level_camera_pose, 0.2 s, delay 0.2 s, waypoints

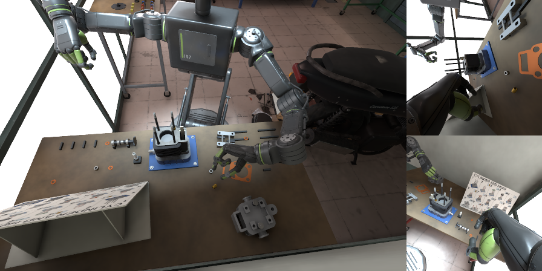R -345 400 537, 25 97 4, 11 1 -99, 11, tips 18 28 106, 17 66 108, 6 44 74, -10 40 66, -22 39 60. L 71 559 237, -58 67 -47, 63 0 -78, 13, tips 15 -27 125, 15 -66 125, 7 -44 74, -10 -40 66, -21 -39 59. Base. Camera 1498, 3 83 55, 100 -3 0
R414600384525597504511501401011t500500500i500500500m500500500r500500500l500500500 L518640309442567453563500422013t500500500i500500500m500500500r500500500l500500500 B500500500

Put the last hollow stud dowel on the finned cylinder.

R414600384526597504511501401011r500500499l500500499 L518659309442567453563500422013t500499500i500499500m499500500r500500499
